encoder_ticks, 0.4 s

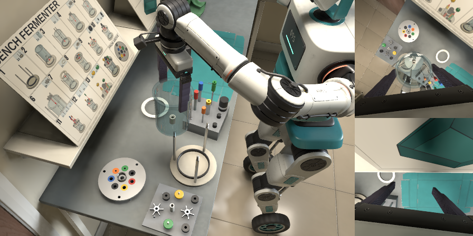R joints 103 37 -96 76 -80 94 -119, 550 -239 232, 0 0 -100, -39 -92 0, 128. L joints 116 30 -94 73 -72 104 -107, 523 190 356, 2 0 -100, 47 -88 1, 121. Torso joints 386. Base. Camera 501 791 973, 1 -63 -77, -100 -2 0
3220,2468,951,2909,1136,3115,699,128,3366,2391,981,2882,1231,3236,825,121,386,0,0,2048

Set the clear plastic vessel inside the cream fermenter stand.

3221,2469,951,2910,1136,3115,699,128,3408,2542,986,3106,1277,3250,993,109,385,0,0,2048
